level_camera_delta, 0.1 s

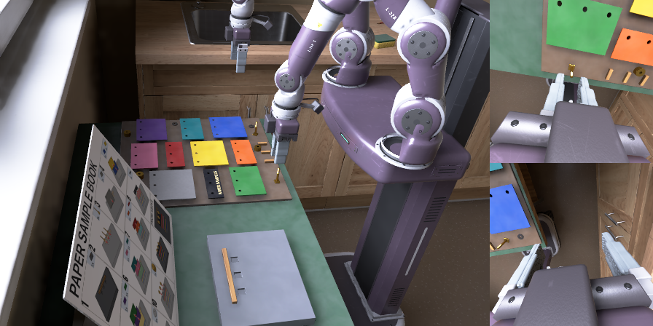R 27 598 1387, 0 100 0, -19 0 98, 94. L 142 656 952, 0 100 0, -19 0 98, 25. Base. Camera 1555, 5 59 81, 100 -8 0

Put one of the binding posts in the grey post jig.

R499515500500500500500 L500515500 B500500500
